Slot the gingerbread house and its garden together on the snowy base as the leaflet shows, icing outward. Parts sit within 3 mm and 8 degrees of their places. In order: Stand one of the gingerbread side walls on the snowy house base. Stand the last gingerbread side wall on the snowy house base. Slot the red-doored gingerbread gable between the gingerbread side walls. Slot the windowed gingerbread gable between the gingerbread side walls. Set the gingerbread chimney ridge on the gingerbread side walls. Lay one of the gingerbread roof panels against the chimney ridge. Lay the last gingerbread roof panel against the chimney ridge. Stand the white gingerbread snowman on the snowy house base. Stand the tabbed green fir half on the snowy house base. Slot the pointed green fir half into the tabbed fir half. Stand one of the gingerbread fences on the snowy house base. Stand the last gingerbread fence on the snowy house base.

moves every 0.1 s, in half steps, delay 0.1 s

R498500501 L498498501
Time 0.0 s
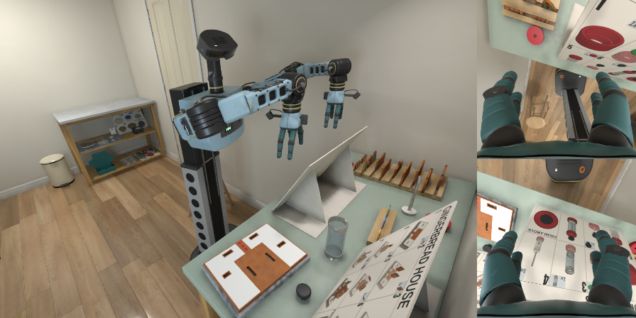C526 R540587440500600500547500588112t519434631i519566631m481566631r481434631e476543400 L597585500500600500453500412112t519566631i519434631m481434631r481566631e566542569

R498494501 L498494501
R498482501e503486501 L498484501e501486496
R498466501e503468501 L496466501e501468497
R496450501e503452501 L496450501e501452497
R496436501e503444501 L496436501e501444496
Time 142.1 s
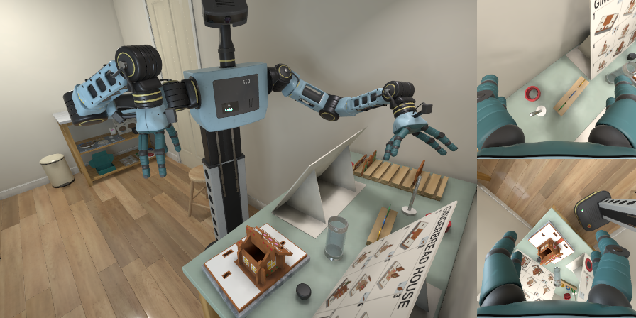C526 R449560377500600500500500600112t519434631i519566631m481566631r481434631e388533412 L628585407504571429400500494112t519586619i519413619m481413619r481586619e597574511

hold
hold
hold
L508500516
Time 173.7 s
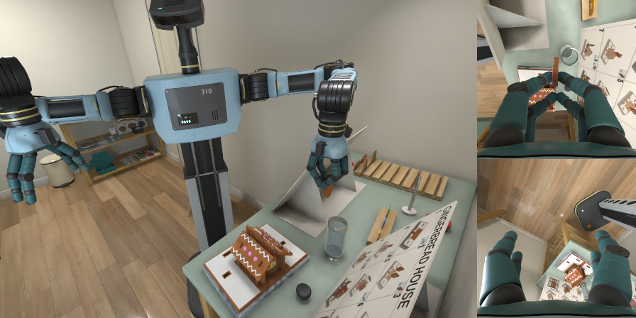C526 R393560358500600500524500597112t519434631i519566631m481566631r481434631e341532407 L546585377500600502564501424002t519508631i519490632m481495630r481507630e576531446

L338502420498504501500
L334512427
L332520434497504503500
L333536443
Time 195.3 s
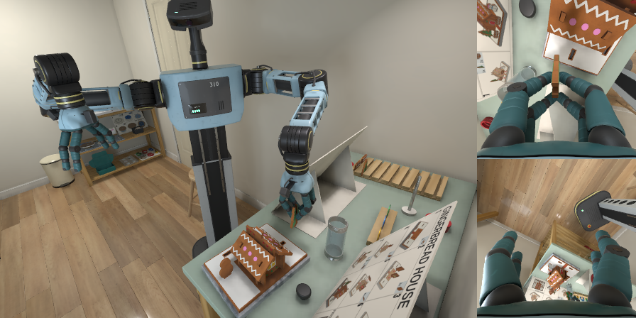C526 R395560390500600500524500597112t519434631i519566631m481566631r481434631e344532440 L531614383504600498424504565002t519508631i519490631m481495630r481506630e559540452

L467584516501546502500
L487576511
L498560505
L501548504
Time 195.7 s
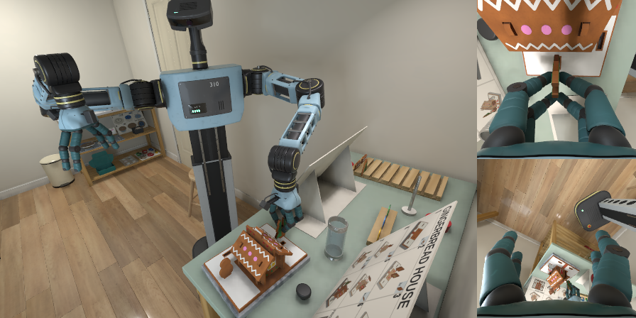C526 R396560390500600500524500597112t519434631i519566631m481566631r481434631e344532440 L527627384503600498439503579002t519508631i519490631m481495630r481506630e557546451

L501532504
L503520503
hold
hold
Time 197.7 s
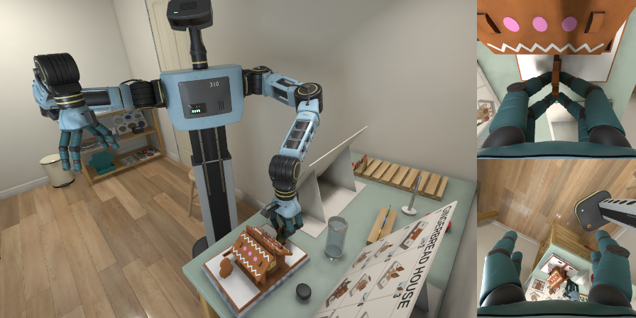C526 R395560390500600500524500597112t519434631i519566631m481566631r481434631e344532440 L528632385503600498439503579002t519508631i519490631m481495630r481506630e556549451

L497502503
L499504503
L501506502
L501508504
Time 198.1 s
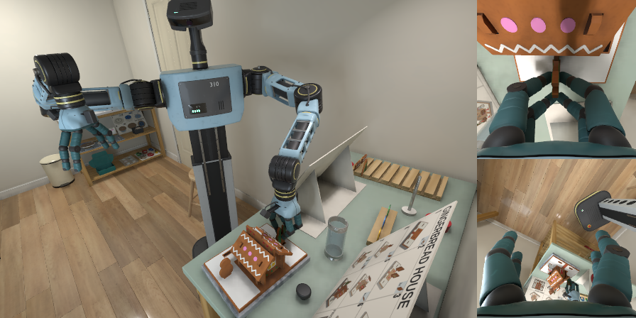C526 R395560390500600500524500597112t519434631i519566631m481566631r481434631e344532440 L527633385502600498438502578002t519508631i519490631m481495630r481506630e556549451

L501508504
L501508504
L501506502
hold
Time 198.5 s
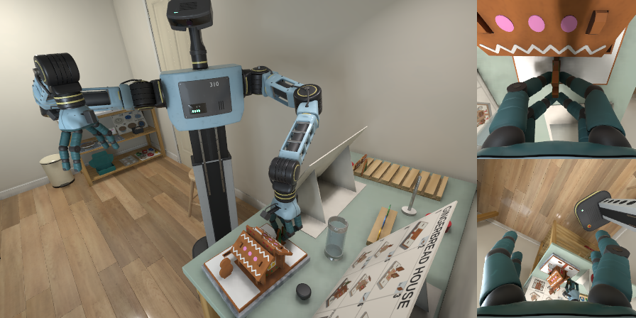C526 R396560390500600500524500597112t519434631i519566631m481566631r481434631e344532440 L527634385502600498438503578002t519508631i519490631m481495630r481506630e555550451

hold
hold
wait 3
L501504504
L501508504t500494497i500511495m500508496r500492496
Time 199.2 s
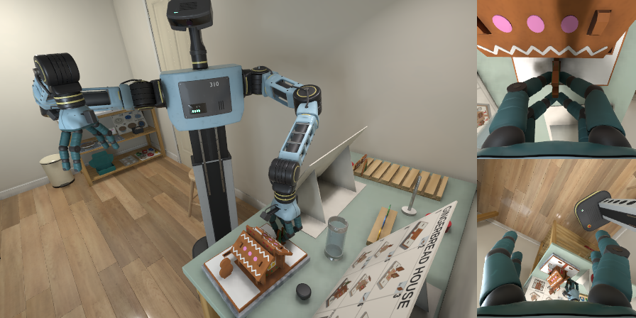C526 R395560390500600500524500597112t519434631i519566631m481566631r481434631e344532440 L527635385502600498438503578002t519508631i519490631m481495630r481506630e555550451

Lt500498499i500504499m500503499r500497499
Lt500501500i500499500m500499500r500501500
Lt500503500i500497500m500497500r500503500
Lt500505500i500495500m500495500r500505500
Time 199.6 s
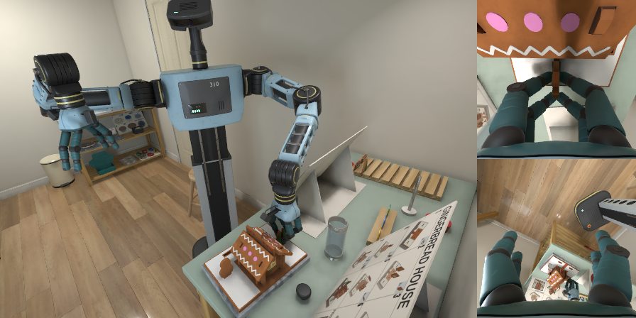C526 R396560390500600500524500597112t519434631i519566631m481566631r481434631e344532440 L527636385502600498438503578006t519510631i519489631m481493631r481508630e555551451

Lt500507500i500493499m500492500r500507500
Lt500504500i500496500
Lr500505501
L501496502m500497500
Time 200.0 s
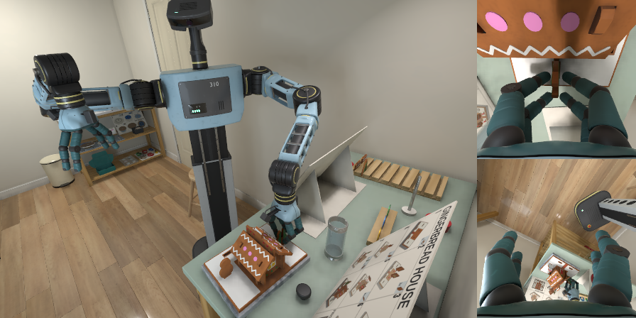C526 R395560390500600500524500597112t519434631i519566631m481566631r481434631e344532440 L527636385502600498438503578016t519516631i519483631m481486631r481514631e555551451

L501484502e499486498
L501466502500498500500
L503430503500490500500
L509398501502478499500
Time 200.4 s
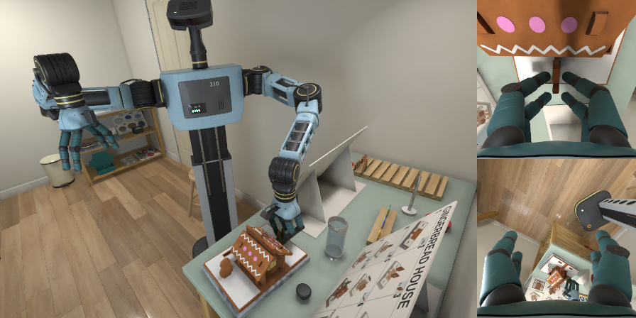C526 R396560390500600500524500597112t519434631i519566631m481566631r481434631e344532440 L527631385502600498437503577016t519516631i519483631m481484631r481516631e556547451

L534384494506450498500
L564386488509422495500
L596404485513400495500
L619422489515390495500
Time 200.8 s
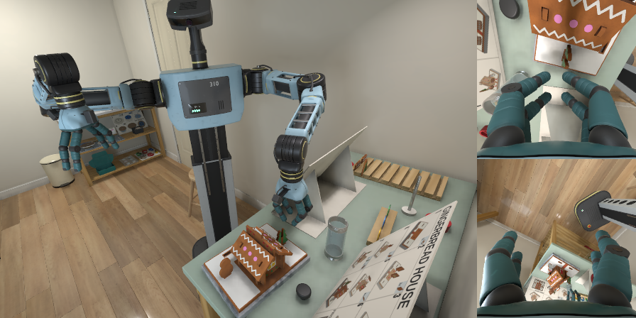C526 R395560390500600500524500597112t519434631i519566631m481566631r481434631e344532440 L536612383504600503413502549016t519516631i519483631m481484631r481516631e558539452

L635440503516390497500
L641454520513394500500
L641466543509400501500
L636476566506408500500
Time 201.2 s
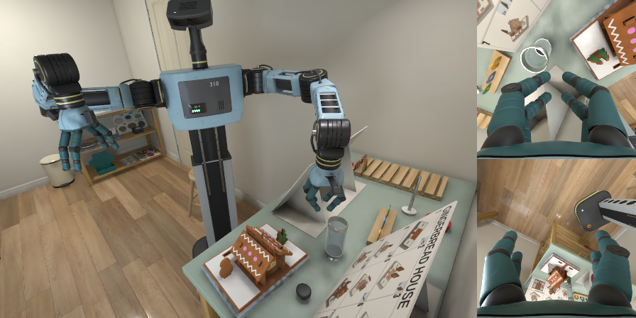C526 R395560390500600500524500597112t519434631i519566631m481566631r481434631e344532440 L558604385499599512401500489016t519516631i519483631m481484631r481516631e562537455

L628484586502418499500
L620490600499428496500
L615494608494436496500e577484610
L608496612494444494500
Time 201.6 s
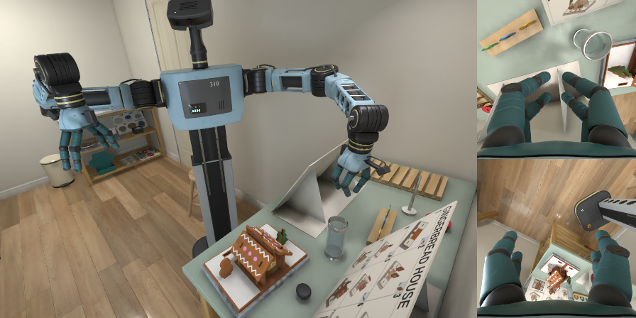C526 R396560390500600500524500597112t519434631i519566631m481566631r481434631e344532440 L579602400495599510415501447016t519516631i519483631m481484631r481516631e576535471

L605496611494452494500
L605498611496458495500
L608498608498464494500
L610498605499468496500
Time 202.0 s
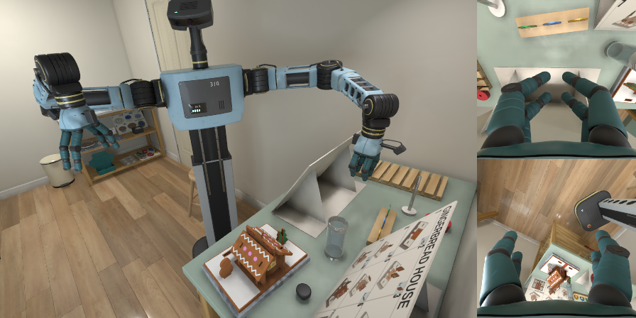C526 R396560390500600500524500597112t519434631i519566631m481566631r481434631e344532440 L597602418496600505433501426016t519516631i519483631m481484631r481516631e584535490

L611498605499468498500
L611498605503466501500
L611500605503460503500
L610502607505452507500
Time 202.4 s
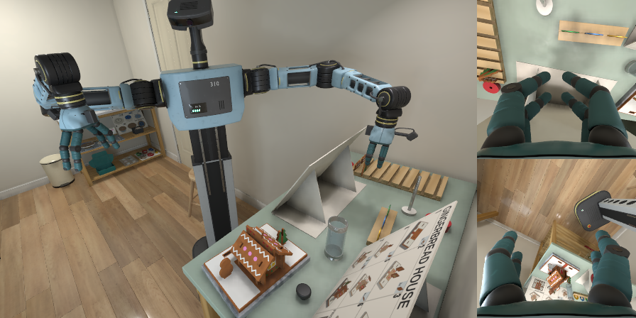C526 R396560390500600500524500597112t519434631i519566631m481566631r481434631e344532440 L616601436495600504449501414016t519516631i519483631m481484631r481516631e586536502

L607504611503440509500
L602504614504428511500
L592510620502414512500
L575516628500404513500
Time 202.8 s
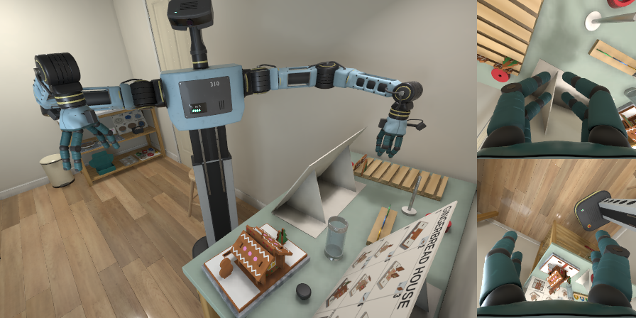C526 R396560390500600500524500597112t519434631i519566631m481566631r481434631e344532440 L633603455486599502486500401016t519516631i519483631m481484631r481516631e586538507

L543530633498396513500
L511542634498394511500
L482552617498404507500
Re501500496 L463558592499418504500e471514616
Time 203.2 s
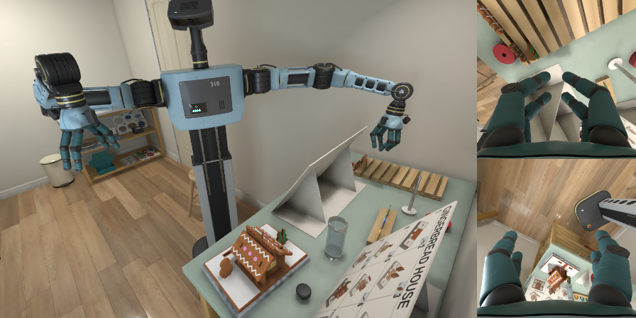C526 R396560390500600500524500597112t519434631i519566631m481566631r481434631e344532440 L638609476482598491544500410016t519516631i519483631m481484631r481516631e584540522

L458558562499438503500
L464556536498454501500
L477542519500470500500
L488528508
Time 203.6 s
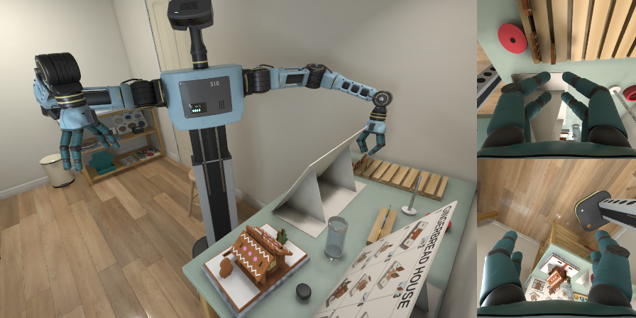C526 R396560390500600500524500597112t519434631i519566631m481566631r481434631e344532440 L632619484485598485570500428016t519516631i519483631m481484631r481516631e580542534

L495514504500492500500
hold
hold
hold
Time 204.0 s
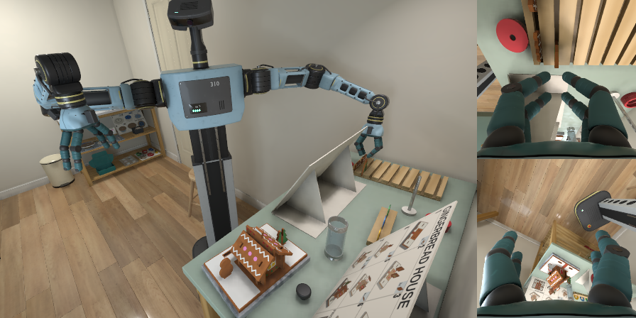C526 R396560390500600500524500597112t519434631i519566631m481566631r481434631e344532440 L632621484485598485572500431016t519516631i519483631m481484631r481516631e580542534

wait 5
L496498501
hold
hold
hold
L498512501
L496526499
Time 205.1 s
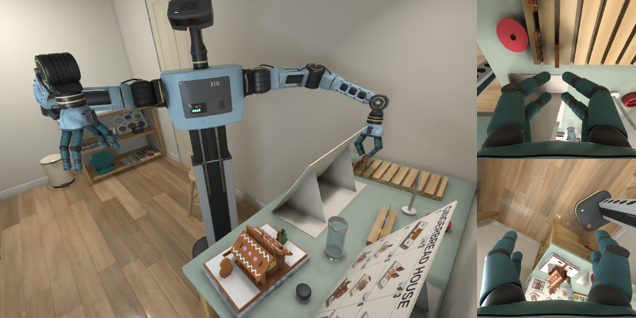C526 R396560390500600500524500597112t519434631i519566631m481566631r481434631e344532440 L631621484485598485572500431016t519516631i519483631m481484631r481516631e580542534

L496536501502502499500
L498536501
L499530503
L498520501
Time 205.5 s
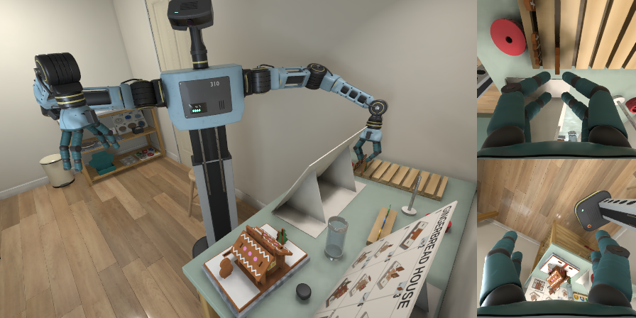C526 R396560390500600500524500597112t519434631i519566631m481566631r481434631e344532440 L631627484485598486572500430016t519516631i519483631m481484631r481516631e581542531

L499510503
hold
hold
L498500501t500495500i500505500m500504500r500495500
hold
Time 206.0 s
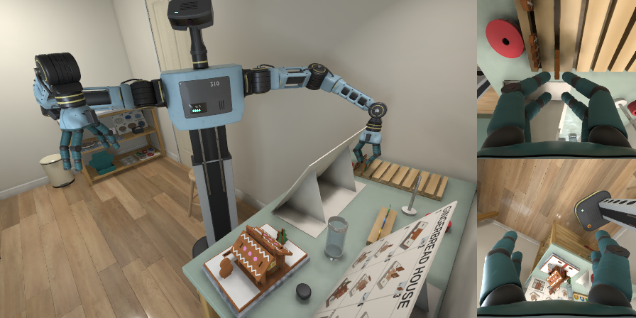C526 R396560390500600500524500597112t519434631i519566631m481566631r481434631e344532440 L631629484485598485572500430016t519516631i519484631m481484631r481516631e582542530

Lt500495500i500506500r500494500
Lt500495500i500506500m500504501r500494500
Lt500495500i500506500m500504501r500494500
Lt500501500i500501500m500504500r500494500
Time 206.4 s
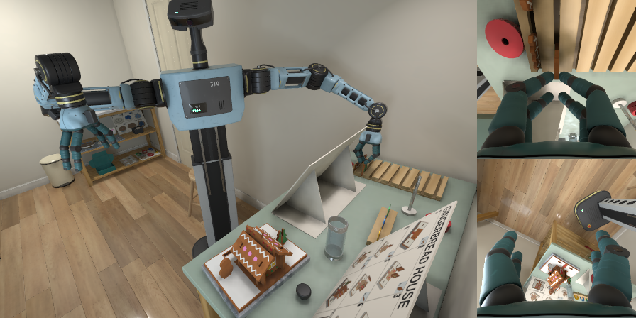C526 R396560390500600500524500597112t519434631i519566631m481566631r481434631e344532440 L631629484486598486572500430004t519510631i519489632m481489631r481509631e582542530

Lt500501500m500506500
Lt500497499i500504498m500502499r500498499
Lt500493498i500509497m500506497r500494497
Lt500490496i500513494m500510494r500489494
L498496501t500490496i500516493m500513494r500487493
